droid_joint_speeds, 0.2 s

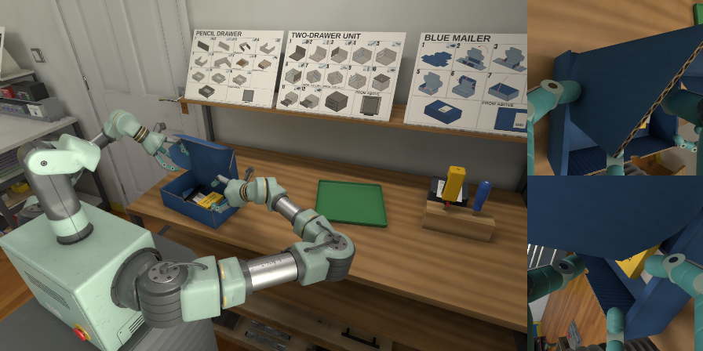R joints 81 45 -80 116 -87 40 -30, 479 1 111, 15 88 -45, -7 -44 -89, 62, tips 0 -39 147, 34 19 147, -34 20 147. L joints 74 57 -46 108 -116 95 -31, 541 232 163, 43 -52 -73, 47 -57 68, 65, tips 0 39 147, 34 -23 147, -34 -20 147. Torso joints 205. Base. Camera -189 -592 738, 72 44 -53, 50 -87 -4

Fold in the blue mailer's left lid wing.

[-0.02, 0.00, -0.01, 0.00, 0.00, -0.01, -0.01, 0.48, 0.000, 0.000, 0.000, 0.000, 0.000, 0.000, 0.000, 0.000, 0.000, -0.15, -0.22, 0.12, -0.11, 0.21, -0.13, -0.23, 0.65, 0.000, 0.000, 0.000, -0.006, 0.006, -0.005, 0.000, 0.000, 0.000, 0.010, 0.000, 0.000, 0.00]
